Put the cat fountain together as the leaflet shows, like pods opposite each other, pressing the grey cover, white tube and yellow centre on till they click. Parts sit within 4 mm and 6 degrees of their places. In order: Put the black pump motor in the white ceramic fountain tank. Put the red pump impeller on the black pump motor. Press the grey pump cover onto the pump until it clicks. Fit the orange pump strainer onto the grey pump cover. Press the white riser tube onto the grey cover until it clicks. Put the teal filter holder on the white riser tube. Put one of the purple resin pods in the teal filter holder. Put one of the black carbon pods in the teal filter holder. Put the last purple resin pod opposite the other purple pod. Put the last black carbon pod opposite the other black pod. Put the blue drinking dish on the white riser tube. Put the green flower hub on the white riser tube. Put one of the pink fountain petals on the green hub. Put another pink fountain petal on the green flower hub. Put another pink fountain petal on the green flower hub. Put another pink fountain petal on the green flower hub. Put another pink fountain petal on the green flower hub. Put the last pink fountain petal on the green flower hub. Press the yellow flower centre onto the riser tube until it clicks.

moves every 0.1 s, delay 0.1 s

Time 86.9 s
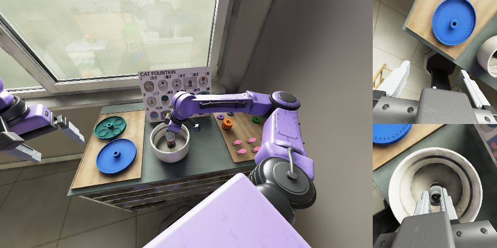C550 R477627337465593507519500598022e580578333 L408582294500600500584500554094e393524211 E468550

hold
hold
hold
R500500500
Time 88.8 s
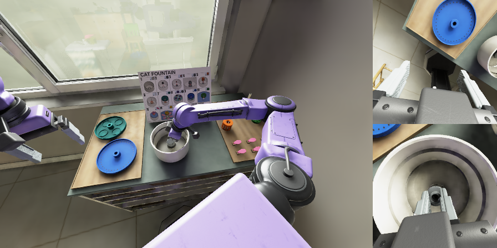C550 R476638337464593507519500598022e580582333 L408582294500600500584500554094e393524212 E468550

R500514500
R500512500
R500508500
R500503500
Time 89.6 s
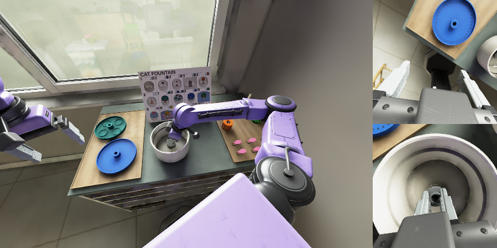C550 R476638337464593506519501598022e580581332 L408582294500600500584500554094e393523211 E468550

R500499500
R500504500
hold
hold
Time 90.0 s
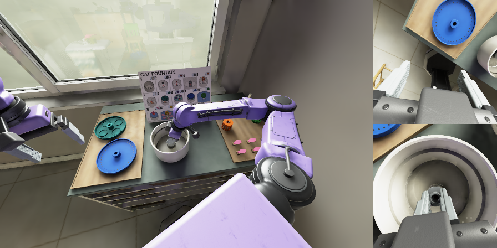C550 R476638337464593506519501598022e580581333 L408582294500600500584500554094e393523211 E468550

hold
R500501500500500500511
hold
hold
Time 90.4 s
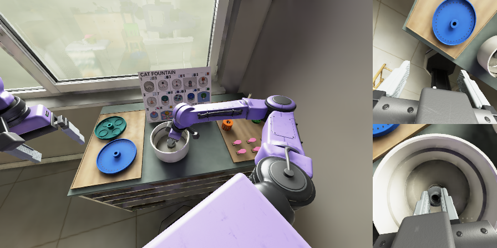C550 R476639337464593506519501598033e580581333 L408582294500600500584500554094e393523211 E468550

hold
R500499500
R500492500
R502482500499500499509e500496500
R508466503499502497500e504489499
R519455506498503493515e505485498
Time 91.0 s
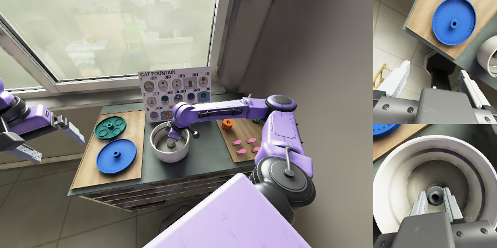C550 R477637337464593506519501598035e580581332 L408582294500600500584500554094e393523211 E468550

R537456514497504491500
R555464521496505489507
R570479528497505490500
R579492531497504490505
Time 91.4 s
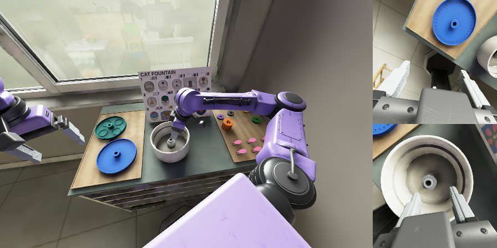C550 R486624340472596505523502597057e585576330 L408582294500600500584500554094e393524211 E468550

R583504532497504491500
R584511532497504491505
R584516532498504492500
R585517533498503492505
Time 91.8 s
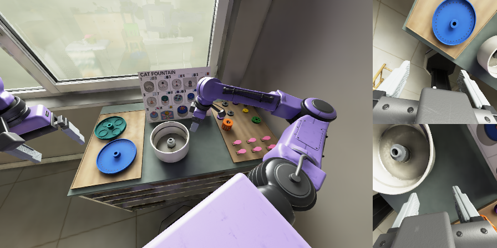C550 R511623350482598503528502596067e599575318 L408582294500600500584500554094e393524211 E468550

R585519533498503493500
R584520533498503493507e521500469
R581522531499504492500e516499476
R574525528499504491503e511499484
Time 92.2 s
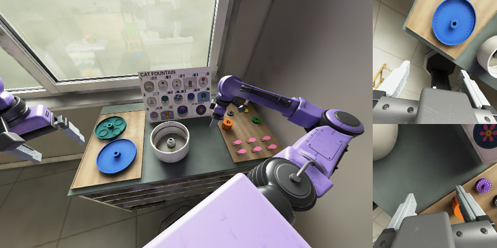C550 R537628361489599501531502595079e608576307 L408582294500600500584500554094e393524211 E468550

R556529520499504491500e505500492
R535531512499503492500e501501499
R518530506e499501503
R507526502e499501504
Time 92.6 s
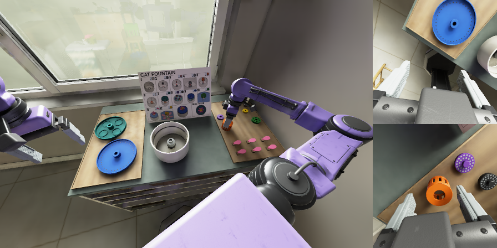C550 R557637368497600500535501594082e610576303 L408582294500600500584500554094e393524211 E468550

R503517501e499500502
R501510500
hold
hold
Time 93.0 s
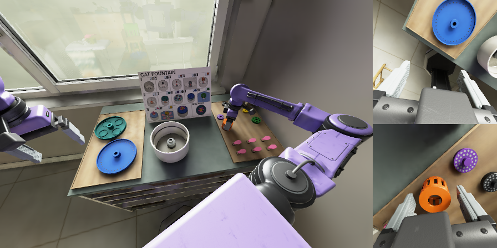C550 R559643369500600500536500593082e610576304 L408582294500600500584500554094e393524211 E468550

hold
hold
R500500500500500500460
R500499500500500500460
R500499500500500500460
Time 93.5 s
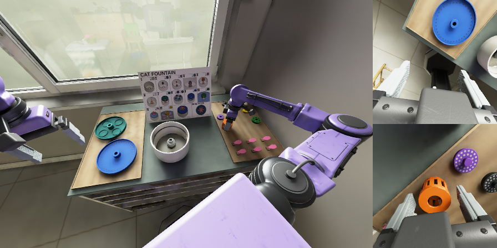C550 R559644369500600500536500593073e610576304 L408582294500600500584500554094e393524211 E468550

R500499500500500500490
R499495499500500500490
R499486499500500500490
R491472496
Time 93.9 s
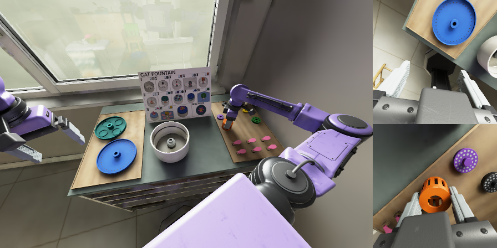C550 R559644369500600500536500593056e610576304 L408582294500600500584500554094e393524211 E468550

R477457491
R459450484
R442451477
R430457472
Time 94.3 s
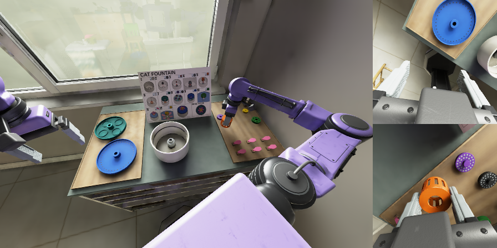C550 R553632367500600500536500593056e609576304 L408582294500600500584500554094e393524211 E468550

R423465469
R419471467
R418476466e456497547
R416479466
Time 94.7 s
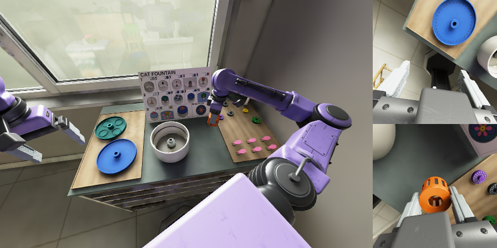C550 R530620358500600500536499593056e602575316 L408582294500600500584500554094e393524211 E468550

R416482465
R415487465
R415495465e430493537
R422509468e430500530
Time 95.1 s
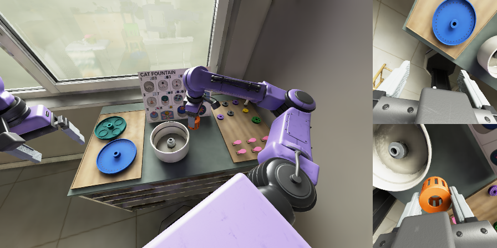C550 R503614347501600500536500593056e584572330 L408582294500600500584500554094e393523211 E468550

R434525473
R452535480
R472537488
R486530494
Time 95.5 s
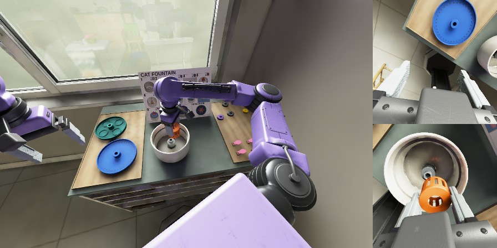C550 R481619338501600500536499593056e564574339 L408583294500600500584500554094e393524211 E468550

hold
hold
R500503500
hold
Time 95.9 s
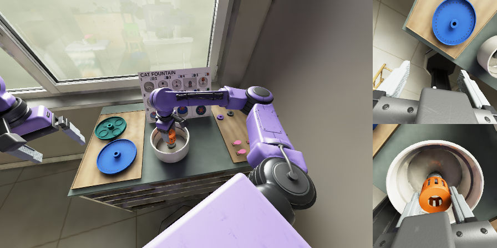C550 R477627336500600500536500593056e561577339 L408583294500600500584500554094e393524211 E468550

hold
R500503500
R500507500
R500515500e499509500
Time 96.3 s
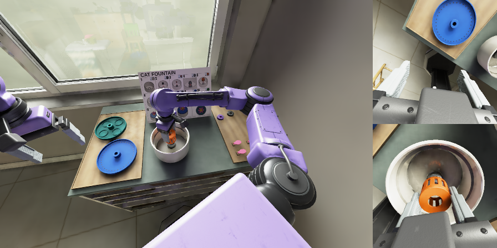C550 R477627336500600500536500593056e561577339 L408583294500600500584500554094e393524211 E468550

R500521500e502515499
R500526500
R500527500
R501524500
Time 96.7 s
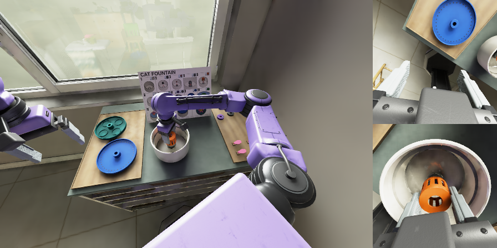C550 R477633337500600500536500593056e561581339 L408582294500600500584500554094e393524211 E468550

R500518500
R500513500
R500511499
R500509499
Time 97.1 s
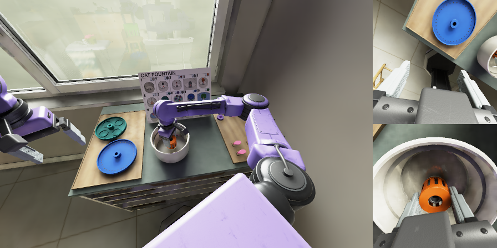C550 R477640337500600500536500593056e561584339 L408583294500600500584500554094e393524211 E468550

R500508500
R500508500
R500509500
hold
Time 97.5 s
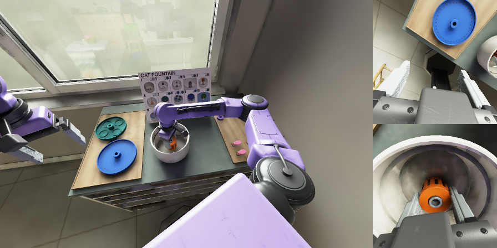C550 R477643336500600500536500593056e561585339 L408583294500600500584500554094e393524211 E468550

hold
hold
hold
R501501500500500500511
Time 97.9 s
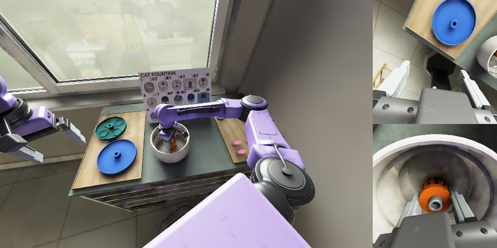C550 R477645337500600500536500593056e561586339 L408583294500600500584500554094e393524211 E468550

hold
hold
hold
R500495500
R500487500
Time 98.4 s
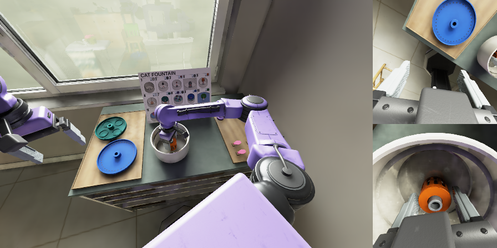C550 R477645337500600500536500593067e561586339 L408583294500600500584500554094e393524211 E468550

R501471501500498500500
R504454502500495499500e500477502
R514443509501492497496e508474500 Le500500500
R529441518501488496500e519475497
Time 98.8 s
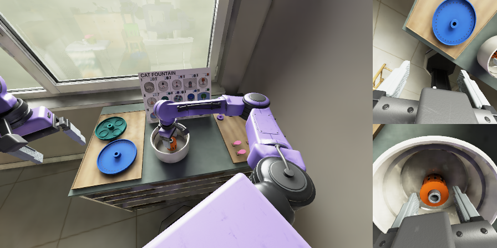C550 R478638337500600500534500594067e562582339 L408583294500600500584500554094e393524211 E468550

R545449529502486495500e532480491
R560462539501486495500
R569476545501487495496
R574486548501488495500
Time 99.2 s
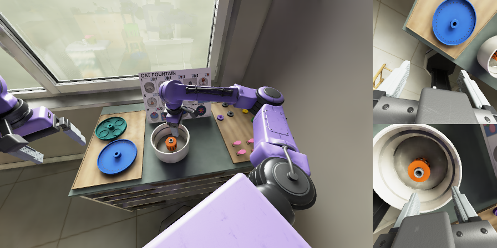C550 R489621344504600502521497598063e571575337 L408584294500600500584500554094e393524211 E468550

R575494548501489495500e548501475
R576498548501489495500e544505474
R577500549500489495496
R577502549500489495500
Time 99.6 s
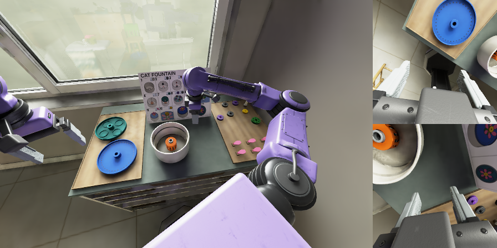C550 R512618360508600504508495600059e586575329 L408583294500600500584500554094e392524211 E468550

R577502550500489495500
R577502550501489495500
R577502549501488495497
R578502549501488495500
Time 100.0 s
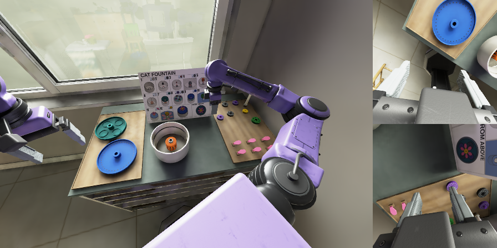C550 R536618375512599505496496600055e595575322 L408583294500600500584500554094e393524211 E468550

R578502549500488495500
R578502549500489495500
R577502549500490495496
R577502549501491496500
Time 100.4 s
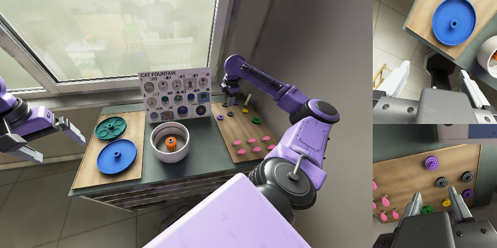C550 R560618391516599506483496598052e599575319 L408583294500600500584500554094e393524211 E468550

R577502549501491496500e488504511 Le499500500
R577504549501491496500
R572507546500490495497
R565511541500489494500
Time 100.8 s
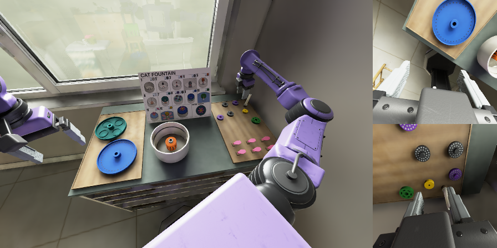C550 R585619407518598508473497596048e596576322 L408583294500600500584500554094e392524211 E468550

R550516531500489494500
R532525519501491495500
R517533509
R508540504501497497500
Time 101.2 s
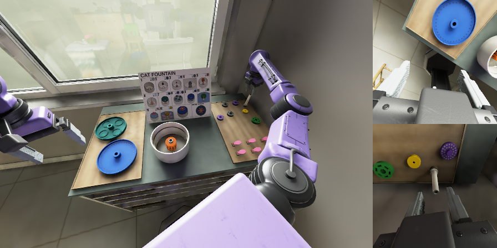C550 R602624417522597509462500592045e586577329 L408583294500600500584500554094e392524211 E468550

R504544501
R501546501
R500543500
R500535500
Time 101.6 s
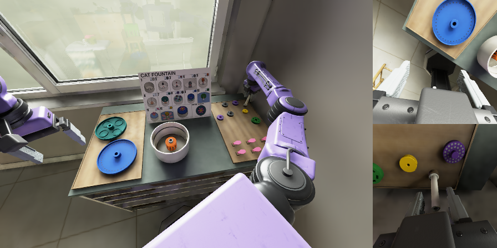C550 R604637418524597510460501592045e586580329 L408583294500600500584500554094e392524211 E468550

R500524500
R500513500
hold
hold
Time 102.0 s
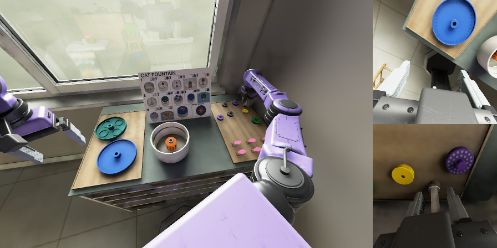C550 R604647419524597510460500591045e584583330 L408583294500600500584500554094e392524211 E468550

hold
hold
R500500500500500500460
R500500500500500500460
R500500500500500500460
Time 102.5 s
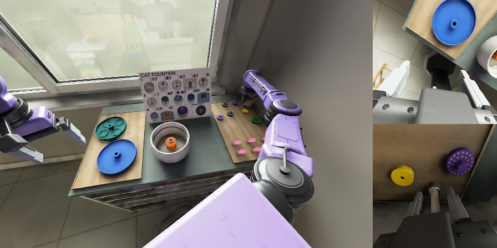C550 R604647419524597510460500591040e584583330 L408583294500600500584500554094e392524211 E468550

hold
R500495500
R500487500
R498478498
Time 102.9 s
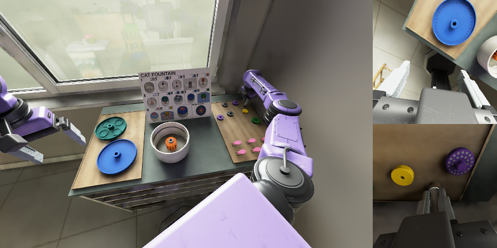C550 R604647419524597510460500591017e584583330 L408583294500600500584500554094e392524211 E468550

R493471494e513494493
R481469487
R464470476
R448474466
